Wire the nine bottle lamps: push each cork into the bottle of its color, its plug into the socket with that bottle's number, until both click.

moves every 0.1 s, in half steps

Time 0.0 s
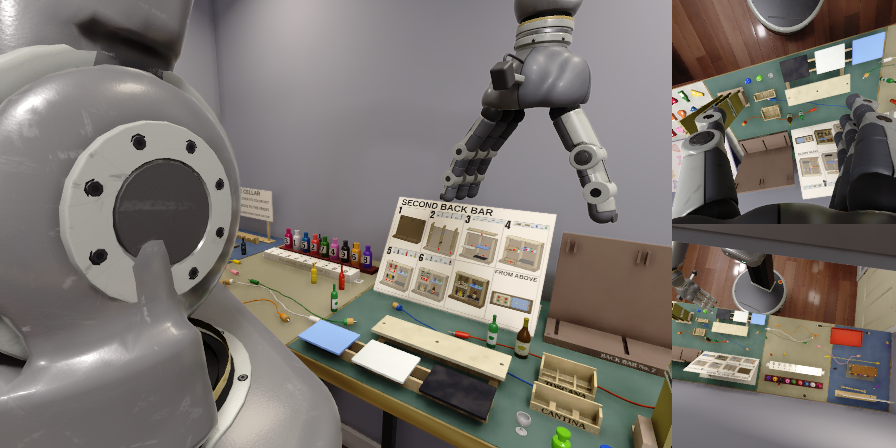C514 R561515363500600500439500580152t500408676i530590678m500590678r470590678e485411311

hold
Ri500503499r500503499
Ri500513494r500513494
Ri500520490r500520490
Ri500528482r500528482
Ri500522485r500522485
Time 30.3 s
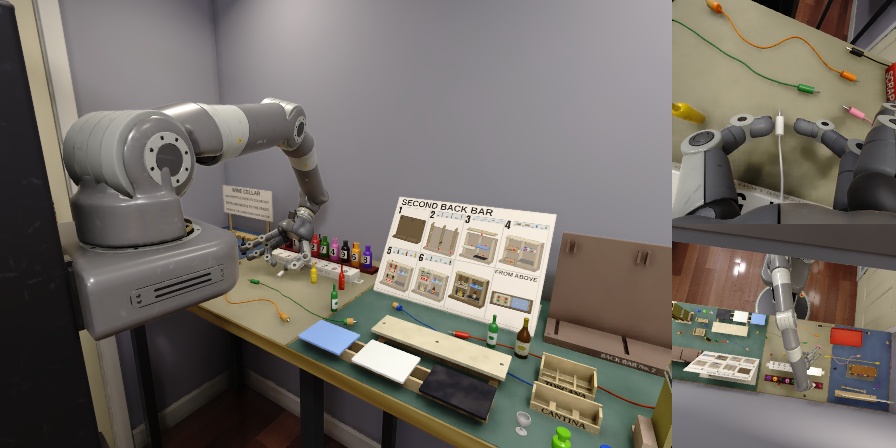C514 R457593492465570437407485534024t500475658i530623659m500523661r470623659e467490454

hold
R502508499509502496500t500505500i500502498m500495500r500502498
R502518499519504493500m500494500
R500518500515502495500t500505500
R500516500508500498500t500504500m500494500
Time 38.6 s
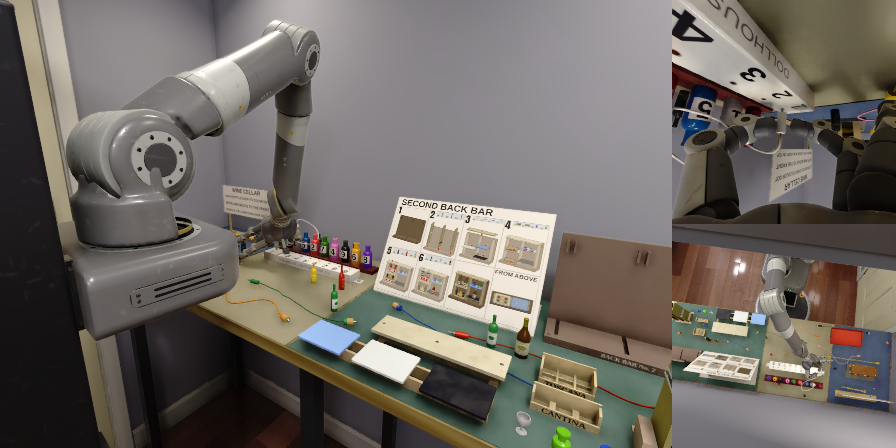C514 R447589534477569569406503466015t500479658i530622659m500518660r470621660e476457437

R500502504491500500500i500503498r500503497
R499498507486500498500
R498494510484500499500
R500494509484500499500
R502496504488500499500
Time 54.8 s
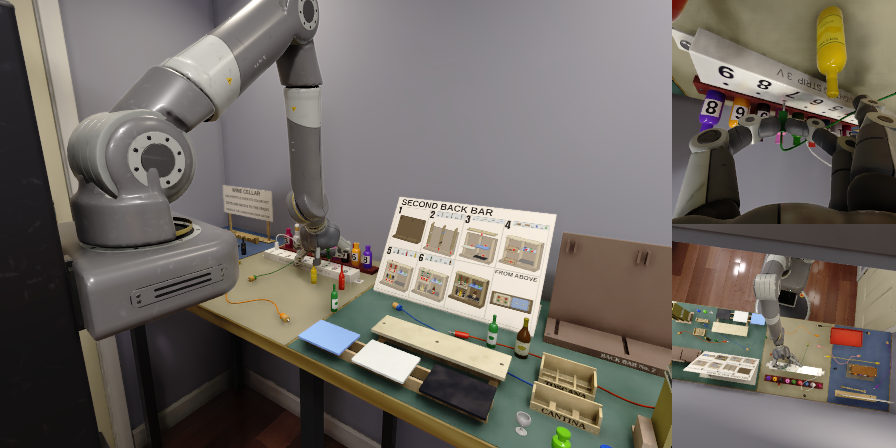C514 R493586502516571569402505517004t500484659i530598675m500511661r470608670e476442425

R500508500
R500510500
R500510500
R499510498
R499510498
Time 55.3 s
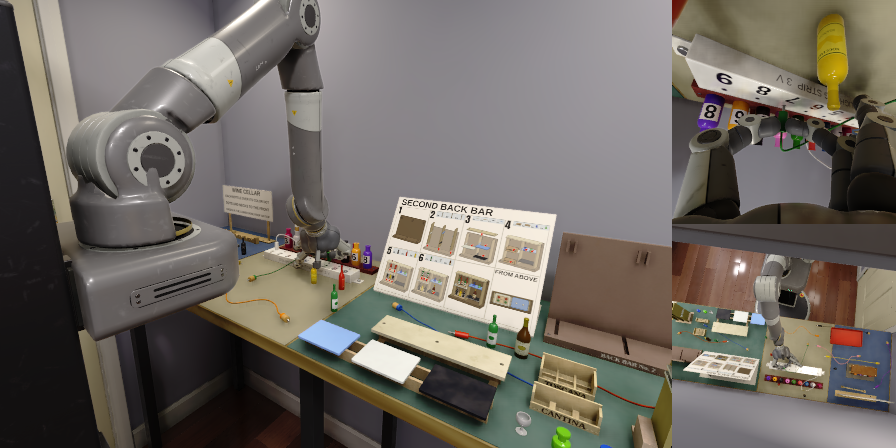C514 R493588502516570569402506517004t500484659i530598675m500511661r470608670e476444427

hold
hold
hold
Rt500512492m500482489
Rt500505497m500492496
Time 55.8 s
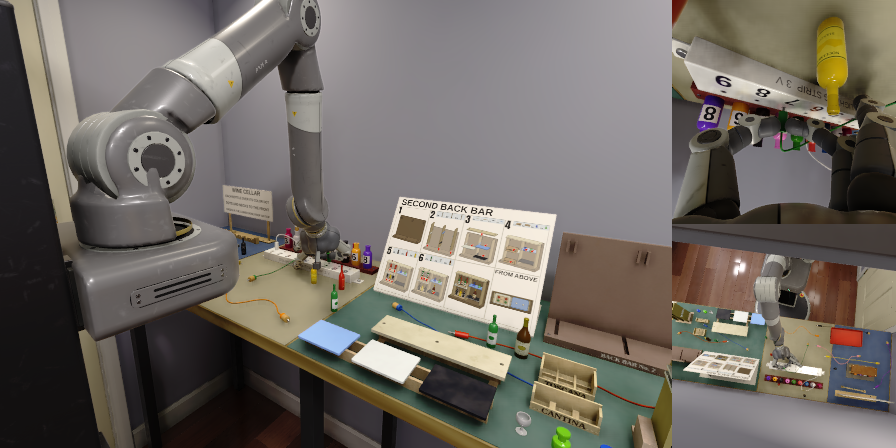C514 R493588502516570569402506517004t500484659i530598675m500511661r470608670e476445427

Rt500499500m500501500
Rt500498500m500502500
Rt500496500m500504500
Rt500495500i500502499m500506500r500501499
Ri500514492m500506500r500508494
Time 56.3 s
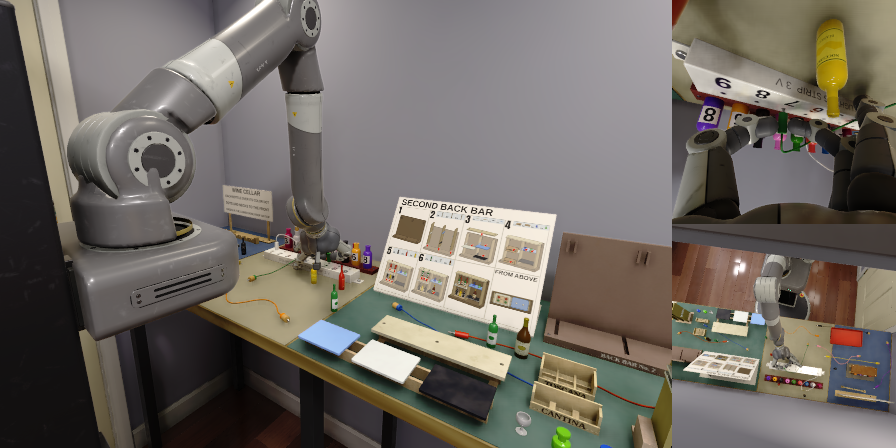C514 R493589502516571569402505517012t500480658i530599675m500516661r470607671e477445427

Rt500498500i500520487r500511492
Ri500518487m500502500r500511492
Rt500501500i500513489r500507495
Ri500509493r500505496
R501500502498500501500i500506495r500505495
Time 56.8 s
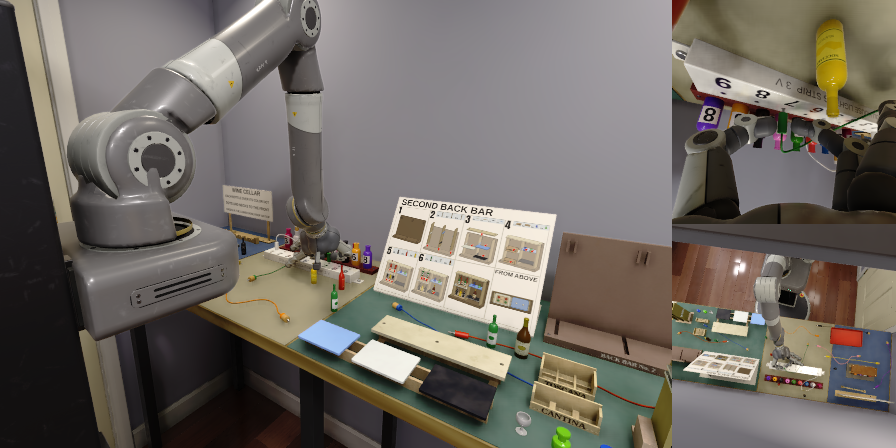C514 R493589502516571569402505517016t500479658i530623659m500519661r470618663e477445427

R501500502496500502500m500500499r500506495
R503498505494500505500i500501499r500505496
R502498508488500508500
R503498510487500509500r500504496
R504496509487500509500
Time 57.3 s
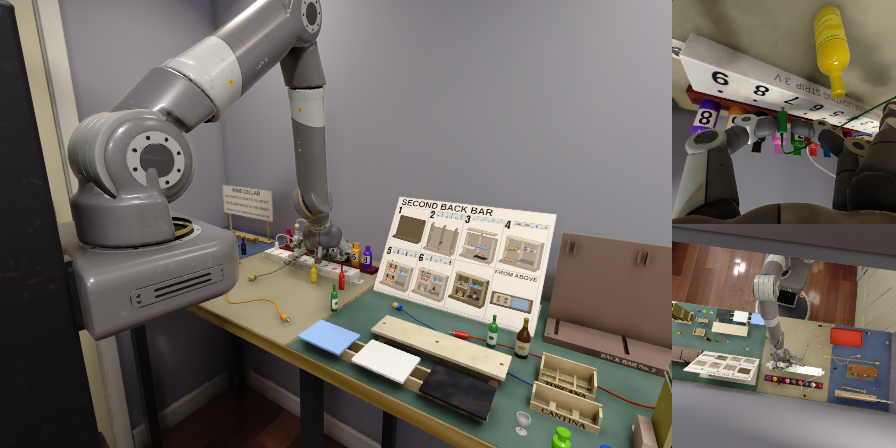C514 R494589504512577562401501517015t500480658i530624657m500518660r470622660e477443425

R504496504490502507500
Rr500505496
hold
Rr500504496
Rt500503499m500498500r500501499
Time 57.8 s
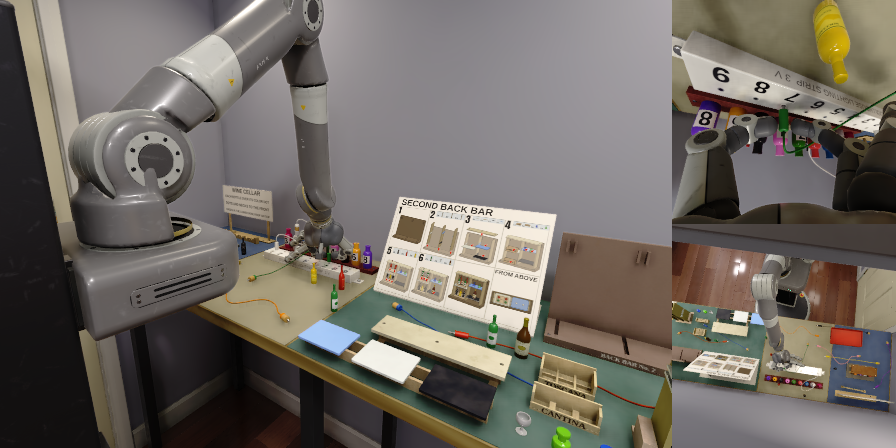C514 R494588504510580560402499518015t500480658i530624657m500518660r470625656e478443424

Rt500505499m500495500
hold
Rt500504500m500495500
Rt500500499m500497498r500499501
Rt500506496i500495504m500488493r500495504
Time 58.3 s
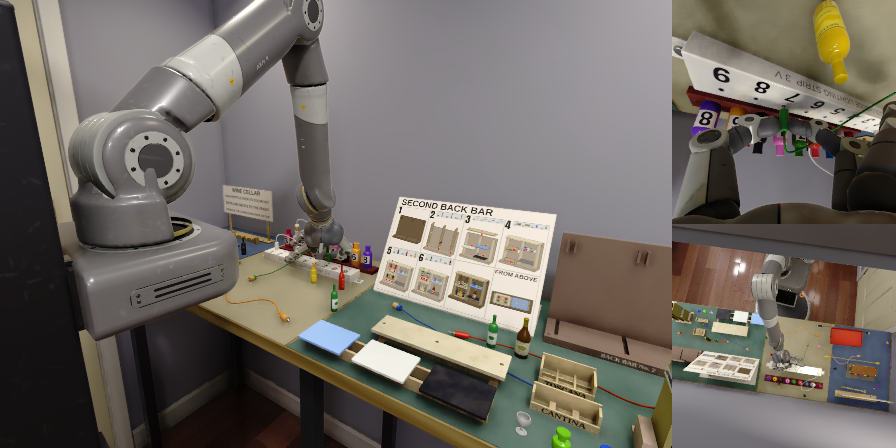C514 R494588504510580560402499518009t500483658i530624657m500515660r470625657e478443424

Rt500511492i500493506m500480487r500493506
Rt500514491i500493506m500478485r500493506
Rt500515491i500492506m500478486r500492506
Rt500515492i500492506r500492506
Ri500492506r500492506
